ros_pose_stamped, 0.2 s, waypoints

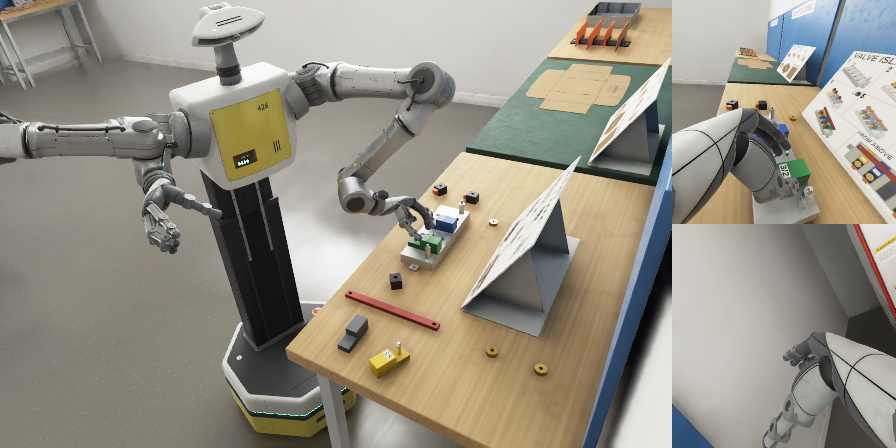R 529 -325 434, 85 42 -31, 48 -86 17, 104, tips 9 -10 133, 25 112 135, 7 113 135, -11 113 131. L 509 278 94, 64 23 -73, 33 -95 -2, 42, tips 14 -22 134, 26 -80 136, 7 -80 135, -11 -44 71. Base. Camera 1334 -508 935, -70 43 -57, 58 81 -11
right_pose: {position: {x: 0.5294, y: -0.3252, z: 0.4337}, orientation: {x: -0.767, y: -0.253, z: -0.584, w: 0.081}}
right_gripper: {position: 0.1037}
right_thumb: {thumb_x: 0.0088, thumb_y: -0.0100, thumb_z: 0.1331}
right_index: {index_x: 0.0249, index_y: 0.1122, index_z: 0.1349}
right_middle: {middle_x: 0.0065, middle_y: 0.1127, middle_z: 0.1353}
right_ring: {ring_x: -0.0114, ring_y: 0.1131, ring_z: 0.1313}
left_pose: {position: {x: 0.5089, y: 0.2781, z: 0.0938}, orientation: {x: -0.919, y: -0.151, z: -0.359, w: 0.068}}
left_gripper: {position: 0.0423}
left_thumb: {thumb_x: 0.0138, thumb_y: -0.0216, thumb_z: 0.1339}
left_index: {index_x: 0.0258, index_y: -0.0803, index_z: 0.1357}
left_middle: {middle_x: 0.0069, middle_y: -0.0800, middle_z: 0.1352}
left_ring: {ring_x: -0.0111, ring_y: -0.0438, ring_z: 0.0708}
base: {forward: 0.0000, left: 0.0000, turn_left: 0.000}

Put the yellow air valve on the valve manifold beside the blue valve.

right_pose: {position: {x: 0.5291, y: -0.3251, z: 0.4338}, orientation: {x: -0.767, y: -0.253, z: -0.583, w: 0.080}}
left_pose: {position: {x: 0.5324, y: 0.2661, z: 0.1133}, orientation: {x: -0.927, y: -0.096, z: -0.360, w: 0.043}}
left_gripper: {position: 0.0477}
left_thumb: {thumb_x: 0.0133, thumb_y: -0.0188, thumb_z: 0.1339}
left_index: {index_x: 0.0258, index_y: -0.0827, index_z: 0.1357}
left_middle: {middle_x: 0.0068, middle_y: -0.0830, middle_z: 0.1352}
left_ring: {ring_x: -0.0111, ring_y: -0.0436, ring_z: 0.0707}
